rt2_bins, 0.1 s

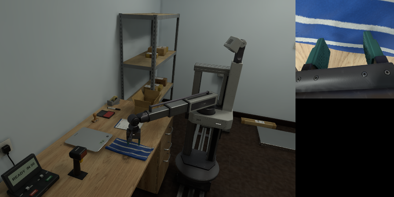R 605 -427 792, 0 0 -100, 36 -93 0, 64. Base. Camera 1629 40 1647, -85 -31 -42, -35 93 3

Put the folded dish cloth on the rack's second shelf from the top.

0 132 112 128 127 128 114 80 128 128 128
